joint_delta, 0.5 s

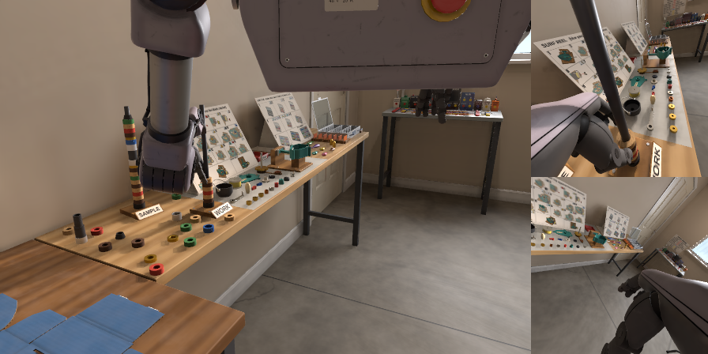R joints -39 132 134 18 -36 119, 465 -290 305, 0 0 -100, 100 0 0, 96, tips 15 -12 123, 26 105 124, 5 106 125, -16 106 122, -40 102 103. L joints 22 13 80 26 -65 15, 613 314 106, 3 -38 -93, -98 -19 4, 17, tips 15 -24 124, 22 -68 126, 5 -44 68, -12 -41 60, -27 -38 54. Torso joints 518. Base. Camera -470 116 445, 95 1 -30, 0 -100 -2

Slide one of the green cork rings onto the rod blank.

R500499501500499499500 L419576547553540538513t500510500i501490500m500501505r500501504l500501504 B500500500
